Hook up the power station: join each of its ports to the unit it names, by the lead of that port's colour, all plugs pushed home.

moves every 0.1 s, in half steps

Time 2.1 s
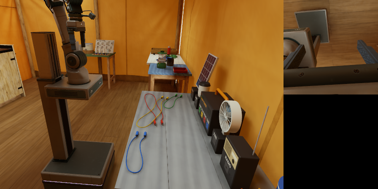C522 R416532483500600501493501400110e362467551

hold
B500500497
B502500491
B503500481
B505500470
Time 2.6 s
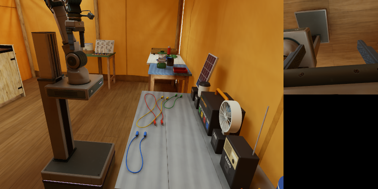C522 R414532482500600501490501401110e362467552

B506500459
R498500499 B508500451
B509500443
B511499437
B512499430
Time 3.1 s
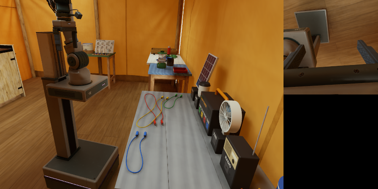C522 R404532474501600501471501404110e366467552

R500500500 B512499425
B513499420
B514499416
B514499414
B514499413
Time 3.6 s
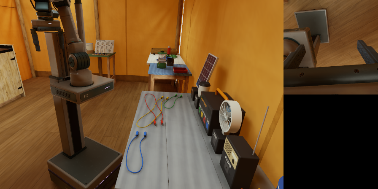C522 R386532466501600500445501417110e372468552

B514499414
B514499415
B514499417
B513499420
B512499426
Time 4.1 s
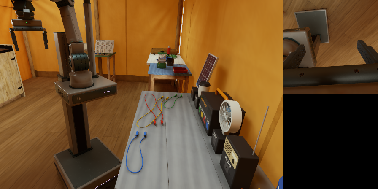C522 R366532463501600500423501436110e378468550

B511499432
B510499439
B509499447
B507499456
B506499465
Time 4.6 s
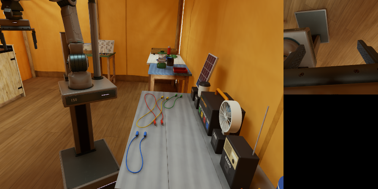C522 R353532465501600500412501453110e382468547

B504499474
B503499483
R501500498
B502499504
B505500516
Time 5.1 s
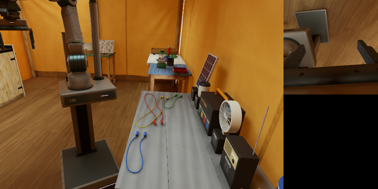C522 R351532465501600500410501456110e383467546

B510500529
B514500541
R503500500 B517500551
R503500500 B520501560
B523501568
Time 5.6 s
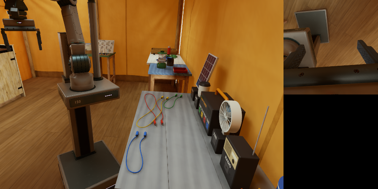C522 R368532453501600500418501442110e386468539

B525501576
B527502581
B528502587
B529503589
B530503589
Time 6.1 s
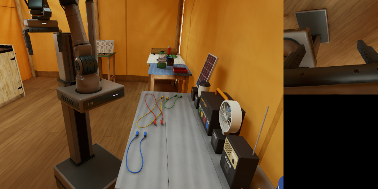C522 R401532438501600500438501422110e394467527

B530503588
B529503583
B527503579
B525502573
B523502565
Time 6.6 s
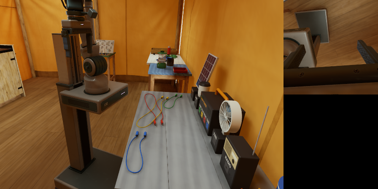C522 R437532434501600501462501408110e406467516

B520502556
B516502547
B513501536
B509501525
B505501513
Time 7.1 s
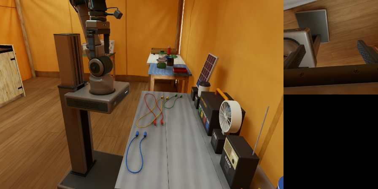C522 R455532435500600501475501403110e414467512

R498500499
hold
hold
R500500500
hold
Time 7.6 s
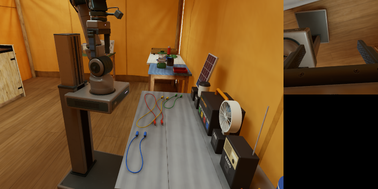C522 R455532435501600501476501403110e414467512

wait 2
B500500500
R500504500
R500514500e500514500
R500526500e500528500
R500536500e500540500
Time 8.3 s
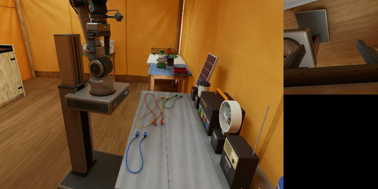C522 R455534435501600501476501403110e414470512

R500542500e500542500
R500552500e500544500
R500554500e501544498
R500550500e500544500
R500544500e500544500
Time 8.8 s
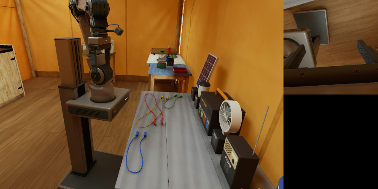C522 R455547435501600501476501403110e414481512

R500542500e500544500
R500542500e500544500
R500542500e500544500
R500542500e500544500
R500544500e500544500
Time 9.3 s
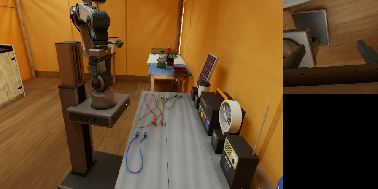C522 R455559435501600501476501403110e414493512

R500542500e500544500
R500542500e500544500
R500544500e500544500
R500544500e500544500
R500544500e500544500
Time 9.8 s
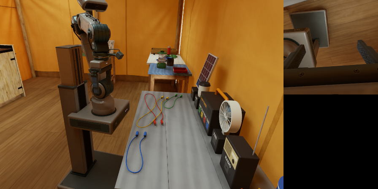C522 R455569435501600501476501403110e414504512

R500542500e500544500
R500544500e500544500
R500542500e500544500
R500542500e500544500
R500538500e500544500
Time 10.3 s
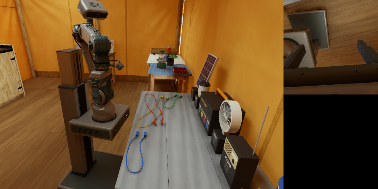C522 R455582435501600501476501403110e414515512

R500532500e500544500
R500520500e500530500
Re500512500
hold
R500502500
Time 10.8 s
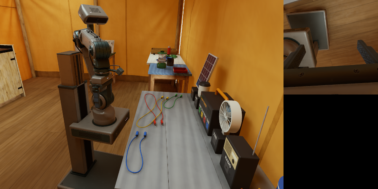C522 R455586435501600501476501403110e414521512

hold
hold
R508506499500492497460
R520512497499482494460
R529516495499472492460
R534518496499466492460
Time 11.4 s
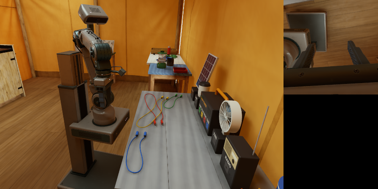C522 R458587435503600500484501401070e414521511

R536520495499464489466
R539520495499464489500
R538520496501464488500
R538520496501464488500
R536520495503464490500
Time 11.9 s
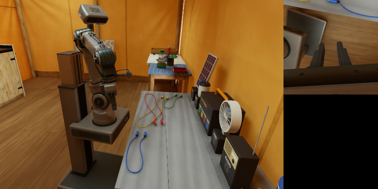C522 R467592434512599503516501401025e417521507

R536520495503464490500
R538520496503464490500
R537520498503464490500e536496480
R537520498504464491500
R536522500507464490500
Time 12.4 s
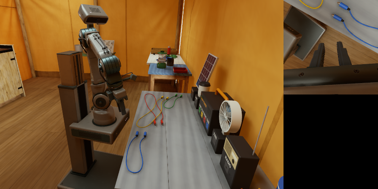C522 R478598433520597512550501413025e428519502

R536522500507464490500
R534520498506462492500
R535520497506462492500
R534520498509464492500
R534522498509464492500
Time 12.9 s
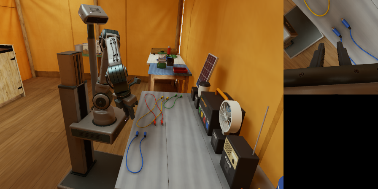C522 R487603433521594525575501434025e456521500

R532522497509464492500e577524471
R533522500509464494500e569526469
R533522500509464494500e560528468
R531520499511464496500
R532522497511464496500
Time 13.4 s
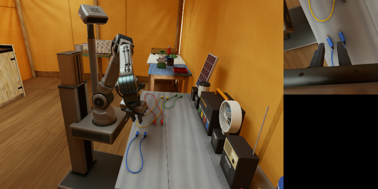C522 R495608432516591539592501461025e473528492

R535530497511464496500
R535538497508464496500
R531542496504470498500
R525538497500478500500e517516478
R516524499500488500500e503506487
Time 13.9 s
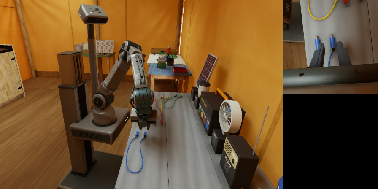C522 R503617431506588547599500487025e483535484

hold
R500500500
hold
hold
hold
R500514507
